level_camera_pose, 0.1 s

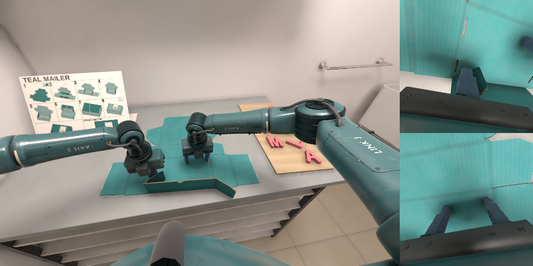R -12 504 410, -3 99 15, 99 0 17, 70. L -159 481 309, 13 99 1, 99 -13 10, 0. Base. Head -9 41. Camera 1360, 0 66 75, 100 0 0
R497626353497599515599500517070 L460620327513599501599487510000 B500500500 E500500

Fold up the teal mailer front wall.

R497629352497599514599500517070 L451617329503600499599497510000
